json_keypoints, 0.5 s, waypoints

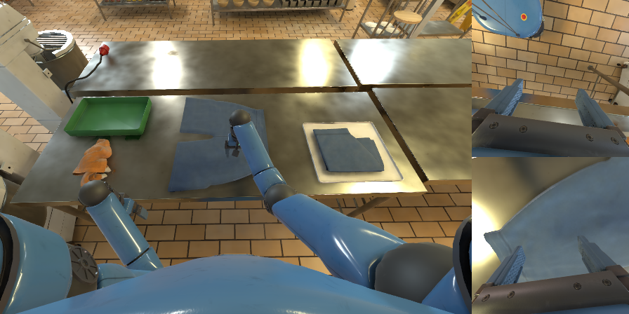R 588 -15 82, 0 0 -100, 0 100 0, 94. L 305 400 81, 0 0 -100, 0 100 0, 94. Base. Head 0 57. Camera 99 0 814, 54 0 -84, 0 -100 0
{"right": {"points": [588.3, -14.6, 201.8, 588.3, -71.6, 81.8, 588.3, 42.4, 81.8]}, "left": {"points": [304.9, 399.8, 200.5, 305.3, 457.1, 80.7, 305.3, 343.1, 80.4]}, "base": [0.0, 0.0, 0.000], "head": [0.001, 0.999]}

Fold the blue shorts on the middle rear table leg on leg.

{"right": {"points": [588.6, -14.6, 201.5, 588.6, -71.6, 81.5, 588.6, 42.4, 81.5]}, "left": {"points": [305.5, 399.9, 200.5, 305.8, 457.2, 80.6, 305.8, 343.2, 80.3]}, "base": [85.0, 23.8, 0.001], "head": [0.000, 0.999]}
